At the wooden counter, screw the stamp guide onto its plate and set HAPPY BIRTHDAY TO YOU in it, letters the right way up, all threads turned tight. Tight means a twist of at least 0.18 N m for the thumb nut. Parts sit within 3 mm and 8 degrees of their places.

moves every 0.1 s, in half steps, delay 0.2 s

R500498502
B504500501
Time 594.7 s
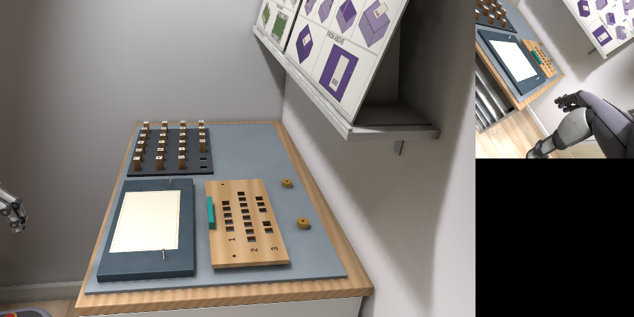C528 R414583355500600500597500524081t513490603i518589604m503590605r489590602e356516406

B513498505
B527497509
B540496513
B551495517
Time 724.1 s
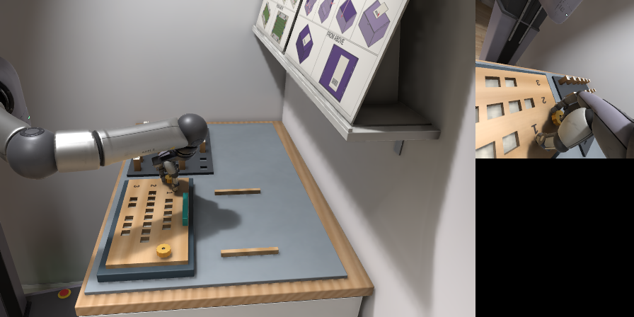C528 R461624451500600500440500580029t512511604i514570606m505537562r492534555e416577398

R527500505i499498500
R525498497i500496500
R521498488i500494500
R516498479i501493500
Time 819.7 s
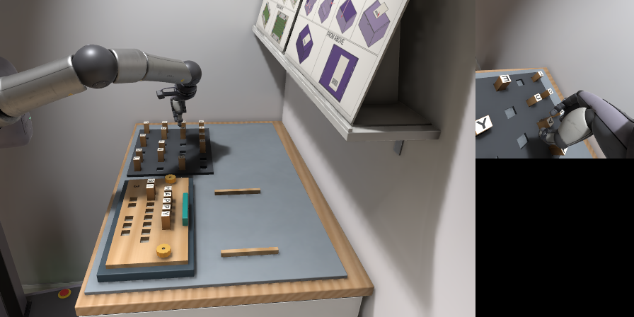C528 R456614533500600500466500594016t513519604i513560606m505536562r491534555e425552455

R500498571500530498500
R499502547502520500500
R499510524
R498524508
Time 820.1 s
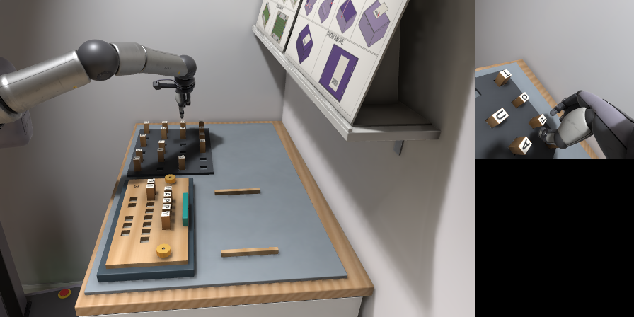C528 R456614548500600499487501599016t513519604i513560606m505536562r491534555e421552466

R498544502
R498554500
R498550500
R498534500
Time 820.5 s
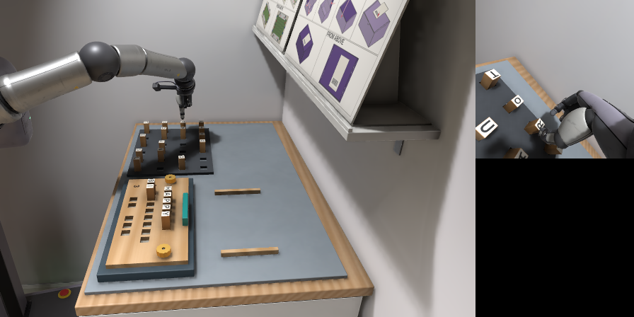C528 R456619550499600500490500600016t513519604i513560606m505536562r491534555e422556468

R498516500
hold
hold
hold
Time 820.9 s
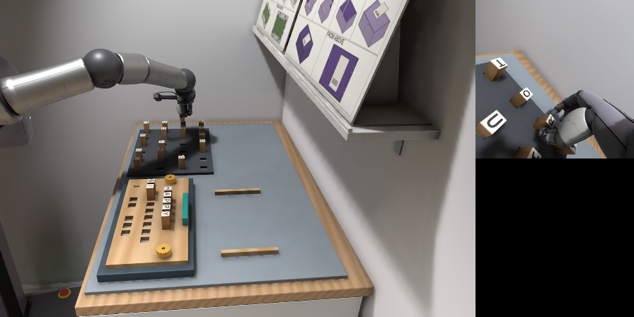C528 R456625550500600500490500599016t513519604i513560606m505536562r491534555e423558468

R498498500498502498500t500505500i500494500
R498498498498504498500
Ri500494500
R498498500500502500500t500504500i500494500
Ri501494500
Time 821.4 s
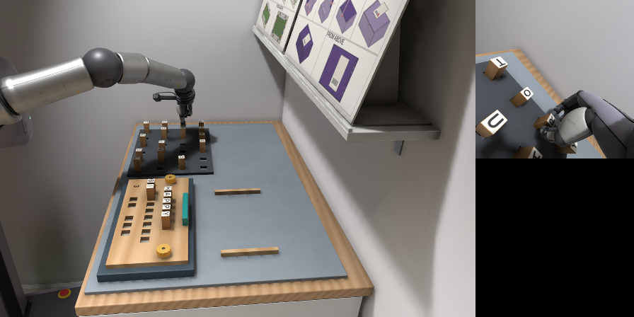C528 R456625549500600500491500600009t513524604i513554606m505536562r491534555e422557468

Rt500504500i501493500
Rt500503499i501495498
R498496500t500509497i501490496m500500498r500500498
R498482498t501514495i502486494m500500497
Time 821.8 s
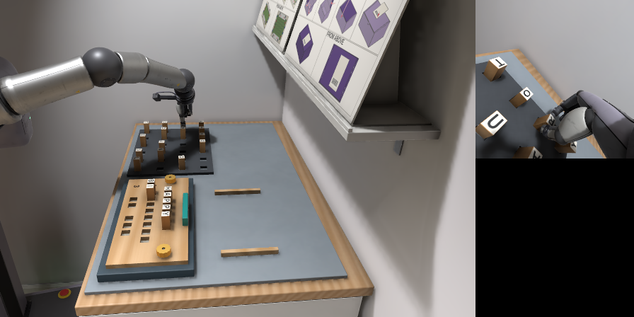C528 R456624549500600500492500600006t513524605i513550606m505536562r491534555e422557468

R497462493500498500500t502515495r500500498
R496432477500490500500i502486495m500500497r500500498
R496412456500482500500r500500498
R498410428500472500500m500500497r500500498e507462430
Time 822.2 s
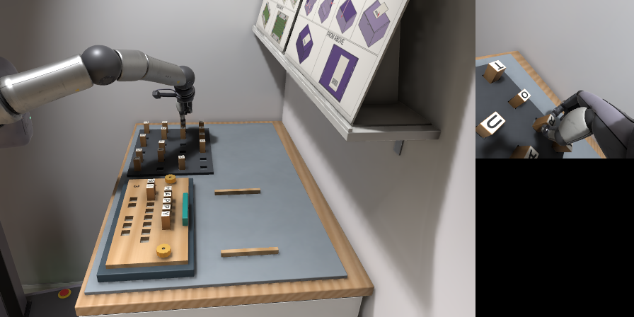C528 R456617547500600500489500599005t513526604i513550605m505537559r491534552e422554466

R496424405500464500500e512472417
R495452389500458500500m500500497r500500498e514486409
R496476383500454500500e511496412
R495492381500452502500
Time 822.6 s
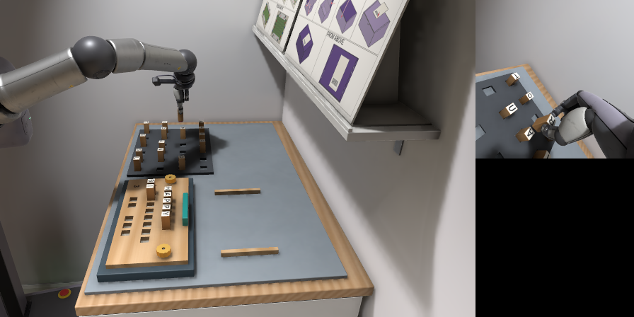C528 R456606534501600500472500596005t513526604i513550606m506537556r491534551e424548453

R495498381500452502500m500500498r500501498
R495500381498452500500
R495500381498452500500
R495500381498452500500m500501499r500501499
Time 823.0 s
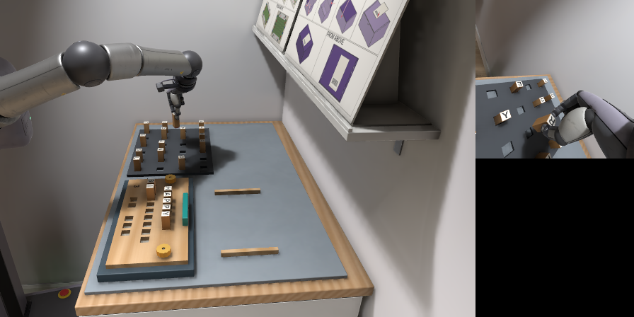C528 R455605513500600500446500584005t513526604i513550606m506537554r491535548e425549439

R495500381500452502500
R495500381500452502500
R495500381498452500500
R495500381498452500500
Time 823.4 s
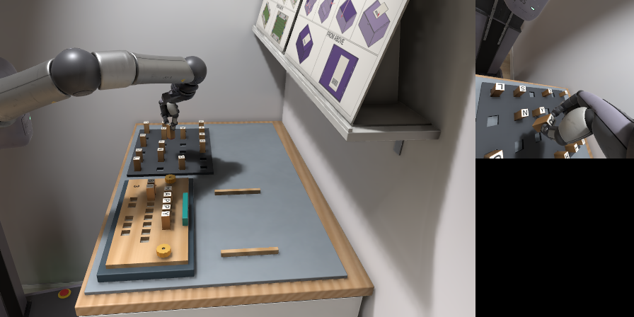C528 R455605490500600501422500563005t513526604i513550606m506538553r491536547e424550428

R495500381498454500500
R496500381498454502500
R496498383498452502500
R494500383498452500500
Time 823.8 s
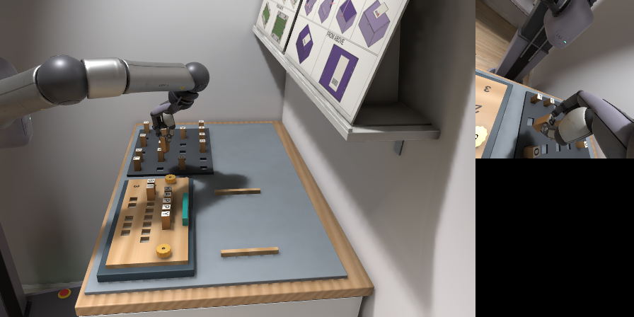C528 R454605472500600501410500543005t513526604i513550606m506538553r491536547e421551418

R494500383498452500500
R495498381498454500500
R494498383498454502500e475514448
R497498391498456500500e476510455
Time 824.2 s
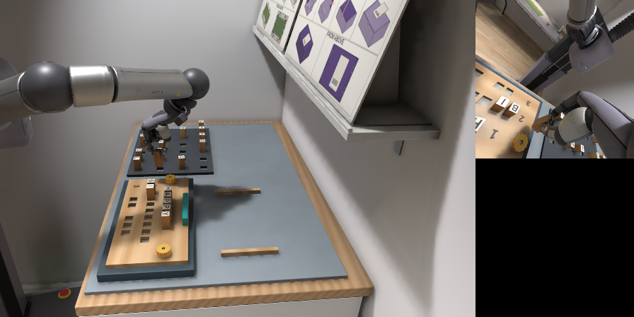C528 R454605452500600500401500516005t513526604i513550606m506538553r491536547e418552410

R496500404500460500500e478500465
R498504428498472500500
R497510455498482500500
R496528477498490500500
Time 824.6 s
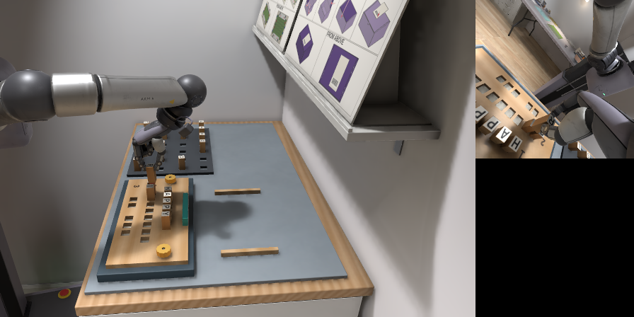C528 R453606434500600501400500492005t513526604i513550606m506538553r491536547e414553403

R498542491
R498546500
R500538502
R500524502
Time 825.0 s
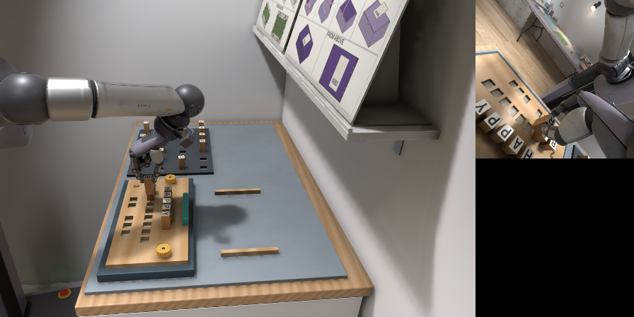C528 R453613431500600500401500488005t513526604i513550606m506538553r491536547e414555402

hold
R498502502
hold
hold
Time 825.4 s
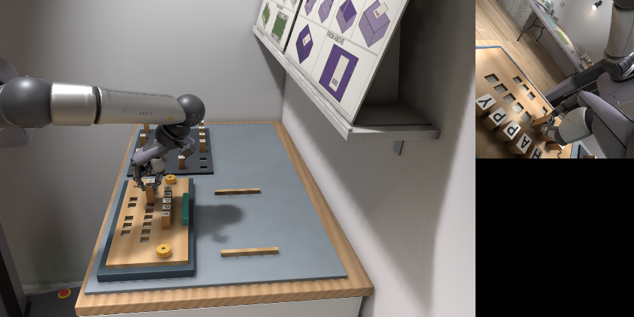C528 R453615431500600500401500488005t513526604i513550606m506538553r491536547e414556402

R497500504500498502500
R495502503501496506500
R495506503503496507500
R496506501501496504500
R498506502
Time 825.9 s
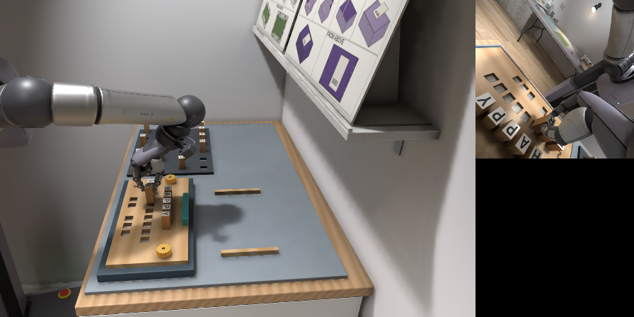C528 R453616431497600501401498486005t513526604i513550606m506538553r491536547e415556403

R498508502
R498510502
R498512502
R498512502
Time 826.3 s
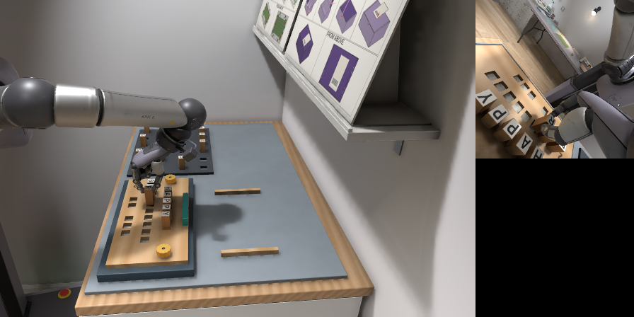C528 R453617431497600501401497485005t513526604i513550606m506538553r491536547e415556403

R498512502
R498510502
hold
hold
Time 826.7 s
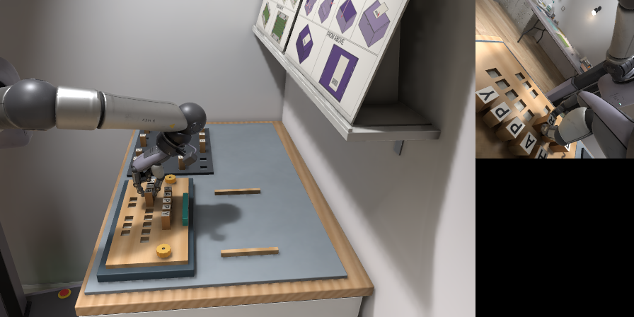C528 R453620432497600501401497485005t513526604i513550605m506538553r491536547e415557403

hold
Rt500507499i501493498
Rt500501500i500500501
Rt500499500i500502500
Rt500498500i500503500
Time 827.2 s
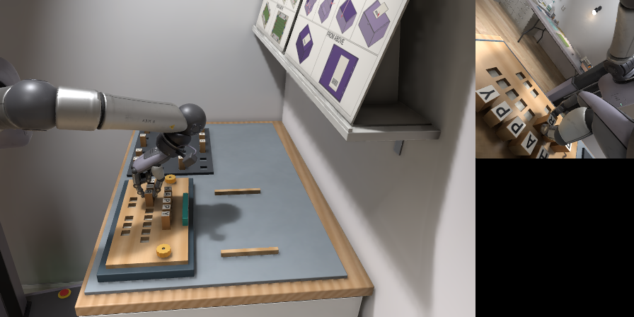C528 R453620431497600501401497485007t513525604i513551606m506538553r491536547e415557403

Rt500496500i500503499
Rt500493500i500508500m500500502r500499502
Rt500495500m500498504r500499504
Rt500498500i500504500m500499505r500498505
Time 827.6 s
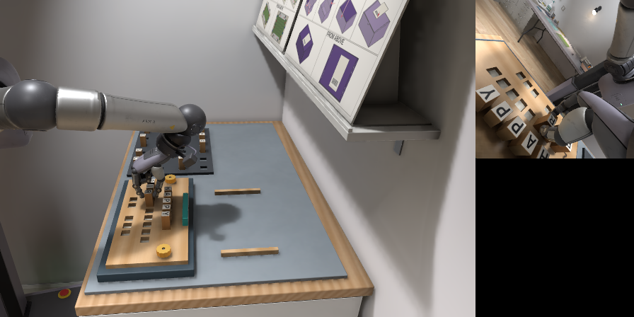C528 R453620431497600501401497485011t513522604i513554606m506538553r491536547e415557403

Rm500500505r500499505
Rm500500505r500499504
Rm500500504
hold
